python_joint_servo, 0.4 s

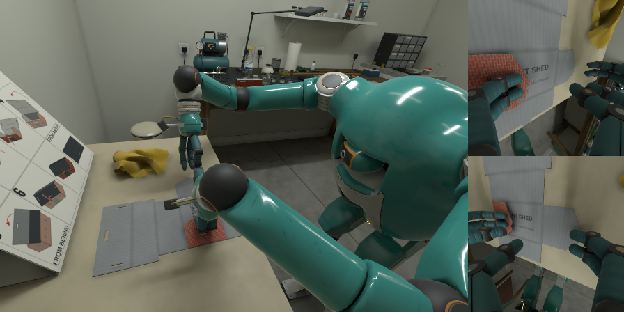R joints 86 54 -29 89 89 -95 132, 583 -136 866, 4 45 -89, 12 -89 -44, 66, tips 0 -42 142, 12 41 143, -12 41 142. L joints 93 44 -46 84 -84 71 -38, 586 -21 848, 1 -67 -75, 1 -75 67, 66, tips 0 42 142, 12 -40 143, -12 -40 143. Torso joints 344. Base. Camera 672 379 1245, -32 -78 -54, -94 32 9
right.servo_j([1.509, 0.936, -0.503, 1.555, 1.546, -1.658, 2.297])
right.gripper.move(0.066)
right.move_thumb(0.000, -0.042, 0.142)
right.move_index(0.012, 0.041, 0.143)
right.move_middle(-0.012, 0.041, 0.142)
left.servo_j([1.631, 0.775, -0.794, 1.460, -1.463, 1.243, -0.658])
left.gripper.move(0.066)
left.move_thumb(0.000, 0.042, 0.142)
left.move_index(0.012, -0.040, 0.143)
left.move_middle(-0.012, -0.040, 0.143)
torso.move(0.344)
base.move(0.000, 0.000, 0.000)

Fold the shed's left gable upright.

right.servo_j([1.519, 0.925, -0.513, 1.488, 1.558, -1.682, 2.367])
left.servo_j([1.671, 0.810, -0.782, 1.470, -1.437, 1.299, -0.638])
left.gripper.move(0.071)
left.move_thumb(0.000, 0.042, 0.141)
left.move_index(0.012, -0.045, 0.143)
left.move_middle(-0.012, -0.046, 0.143)
